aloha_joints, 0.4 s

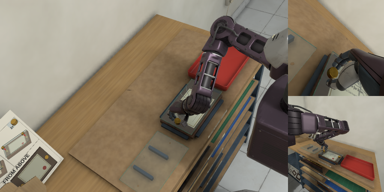R joints 88 25 -125 121 -147 77 -58, 433 -46 72, -1 1 -100, 99 -12 -2, 33, tips 13 16 104, 20 62 105, 5 62 105, -9 34 50, -18 33 45. Torso joints 763. Base. Camera 11 494 1089, 47 -43 -77, -79 -59 -15
[1.529, 0.434, -2.174, 2.110, -2.568, 1.348, -1.010, 0.41, 0.013, 0.016, 0.104, 0.020, 0.062, 0.105, 0.005, 0.062, 0.105, -0.009, 0.034, 0.050, -0.018, 0.033, 0.045, 0.763, 0.000, 0.000, 0.000]

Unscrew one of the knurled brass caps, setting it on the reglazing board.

[1.693, 0.056, -2.329, 1.819, -1.840, 1.430, -0.251, 0.42, 0.012, 0.016, 0.105, 0.020, 0.062, 0.105, 0.005, 0.062, 0.105, -0.009, 0.034, 0.055, -0.018, 0.033, 0.048, 0.763, 0.000, 0.000, 0.000]
